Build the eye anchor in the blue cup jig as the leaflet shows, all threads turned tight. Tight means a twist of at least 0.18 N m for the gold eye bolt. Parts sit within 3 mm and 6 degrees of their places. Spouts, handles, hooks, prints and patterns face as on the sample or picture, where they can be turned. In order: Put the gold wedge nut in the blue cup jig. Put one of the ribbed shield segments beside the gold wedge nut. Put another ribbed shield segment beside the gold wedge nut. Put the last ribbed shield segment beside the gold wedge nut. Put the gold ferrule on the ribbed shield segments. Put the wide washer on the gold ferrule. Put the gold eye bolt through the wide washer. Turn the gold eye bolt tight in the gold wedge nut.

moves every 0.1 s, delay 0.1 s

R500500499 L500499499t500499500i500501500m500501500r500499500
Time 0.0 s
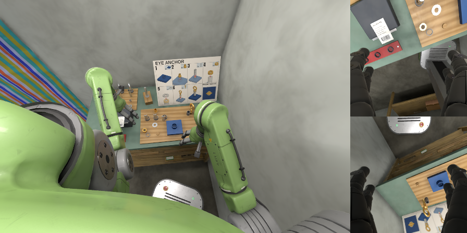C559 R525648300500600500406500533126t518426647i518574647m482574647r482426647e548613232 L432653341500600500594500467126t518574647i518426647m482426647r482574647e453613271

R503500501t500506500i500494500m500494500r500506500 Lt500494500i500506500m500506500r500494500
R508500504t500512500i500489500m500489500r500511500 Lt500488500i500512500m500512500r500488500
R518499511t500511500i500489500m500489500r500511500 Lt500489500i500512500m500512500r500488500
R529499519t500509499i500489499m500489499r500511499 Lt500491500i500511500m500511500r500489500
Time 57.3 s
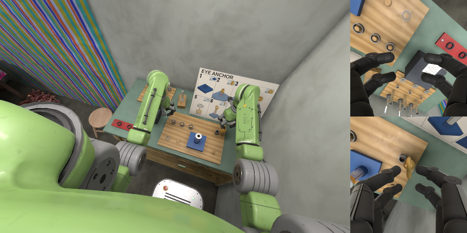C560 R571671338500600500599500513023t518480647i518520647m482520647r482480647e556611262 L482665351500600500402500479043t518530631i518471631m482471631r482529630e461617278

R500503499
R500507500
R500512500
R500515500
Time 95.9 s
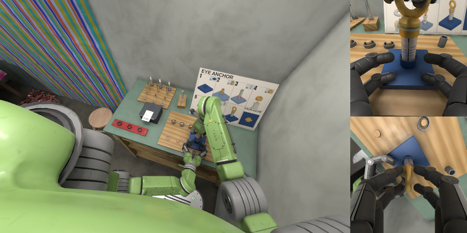C559 R533673325501600500578499562014t519485647i518516647m482516646r482484647e546614249 L531698320532528591594500467043t518530631i518471630m482471631r482529631e443644260

R500499500501535500500t500506500i500494500r500505500
R500500500501550500500t500500499i500499499m500499500r500505500
R500500500500557500500t500502499i500497499m500499500r500501500
R500501499500561500500t500515493i500478490m500480491r500519491
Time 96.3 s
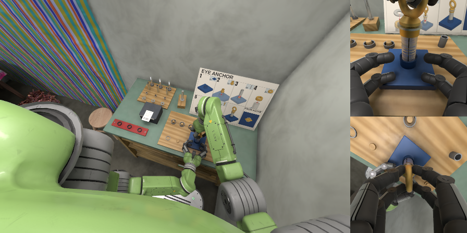C559 R533674325501600500599499512008t519488647i518512647m482514647r482489647e546617250 L531698320532528591594500467043t518530631i518471630m482471630r482529630e443644260

R500501499500562500500t500528485i500463477m500463478r500534478
R500501499500562500500t500536476i500454464m500454465r500544465 Lr500500501
R500501500500561500500m500456466 Lm500500501
R500500500500562500500r500543467
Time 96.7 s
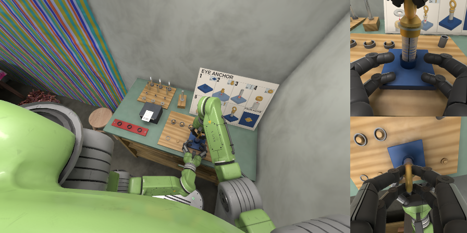C559 R533674325501600500573499432003t519491646i518510646m482511646r482491646e546621250 L531698320532528591594500467043t518530631i518471630m482471630r482529630e443644260

R500500500500562500500t500533478
R500500500500562500500
R500500500500562500500
R501500499500561500500
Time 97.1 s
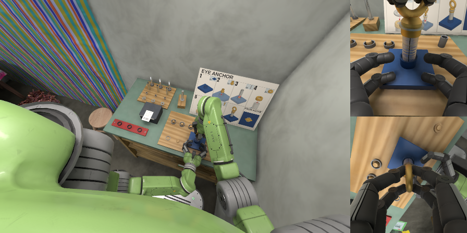C559 R533674325500600499494499400002t518492646i518510646m482511646r482491646e546625251 L531698320532528591594500467043t518530631i518471630m482471631r482529631e443644260

R501500499500561500500
R500500499500562500500
R500500500500562500500
R500500500499561500500
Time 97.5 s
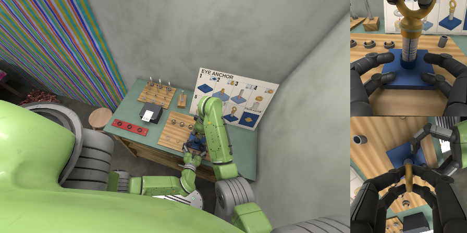C559 R533674325499600500420499440002t518492646i518510646m482510645r482491646e546629251 L531698320532528591594500467043t518530631i518471630m482471631r482529631e443644260

R500500499499561500500
R500500499499562500500
R500500499500562500500
R500500499500562500500t500525483i500464473m500466475r500534475
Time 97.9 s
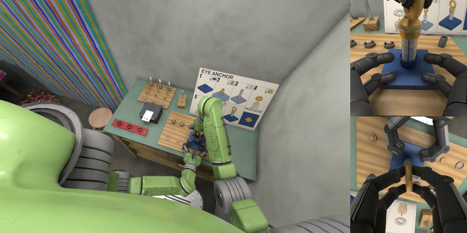C559 R533674325499600500403499523000t518496644i518505644m482505643r482496643e545633252 L531698320532528591594500467043t518530631i518471630m482471631r482529631e443644260

R500500499500562500500t500528480i500461468m500463471r500537470
R500500499499562500500t500495502i500502502m500504503r500496503 Lr500500499
R500500500499562500500i500499502m500501503r500499503
R500500500500562500500e500504502 Lm500500499
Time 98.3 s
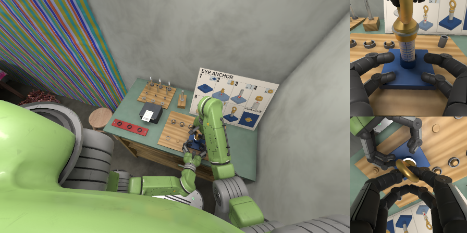C559 R533674325499600500446499584000t518495644i518505645m482506644r482496644e545636253 L531698320532528591594500467043t518530631i518471630m482471631r482529631e443644260

R500500499500560500500m500497501r500502501
R500501499500555500500t501505498i500491496m500491496r500509496
R500500499500548500500t500519490i500473483m500473483r500527483
R501500499500537499500t500530481i500460468m500460468r500541467 Lr500499500
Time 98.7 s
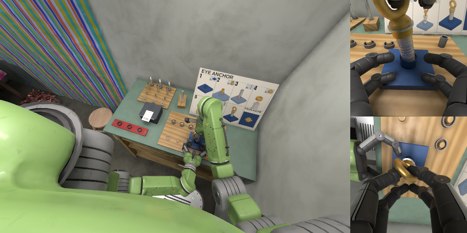C559 R533674325500600500534500594000t518492646i518504646m482506646r482495646e545638254 L531698320532528591594500467043t518530631i518471630m482471630r482529630e443644260

R500499499500526500500t500531478i500458464m500458464r500543463 Lm500500501r500499501
R500499500500514500500m500459466r500542465
Rt501530479i500459465
Lr500500501
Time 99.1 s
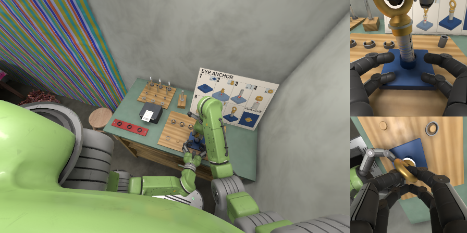C559 R533675325500600500562500578000t518494645i518503645m482505645r482496645e545639254 L531698320532528591594500467043t518530631i518471630m482471630r482529630e443644260

hold
Rt500529480
R501499499500497500500
R502499498500494500500
R504499498500489500500
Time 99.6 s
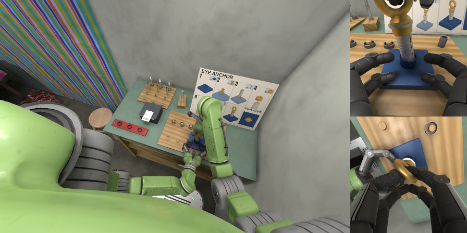C559 R533674325500600500560500580000t518494645i518503645m482505645r482496645e545639254 L531698320532528591594500467043t518530631i518471630m482471631r482529631e443644260

R506499498500485500500
R507499498500483500500
R507499498500483500500
R506499498500483500500t500525485i500464473m500464474r500536473
